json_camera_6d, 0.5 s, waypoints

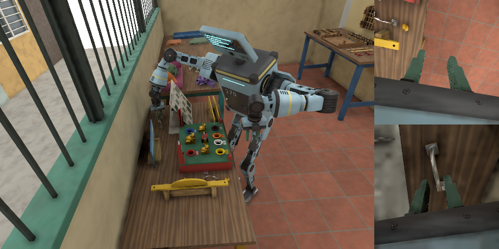R -224 -57 1821, 9 81 58, -95 25 -20, 26. L 336 70 1171, 8 81 59, 100 -8 -3, 39. Base. Camera 1065, -8 -81 -58
{"right": {"position": [-0.224, -0.057, 1.821], "rotation": [0.311, 0.531, -0.788, -0.946, 0.252, -0.204], "gripper": 0.026}, "left": {"position": [0.336, 0.070, 1.171], "rotation": [-0.019, -0.586, 0.810, 0.996, -0.078, -0.033], "gripper": 0.039}, "base": [0.000, 0.000, 0.000]}

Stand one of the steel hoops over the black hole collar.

{"right": {"position": [-0.222, -0.034, 1.838], "rotation": [0.312, 0.529, -0.789, -0.946, 0.250, -0.206], "gripper": 0.026}, "left": {"position": [0.336, 0.071, 1.171], "rotation": [-0.028, -0.580, 0.814, 0.996, -0.085, -0.026], "gripper": 0.039}, "base": [0.000, 0.000, 0.000]}
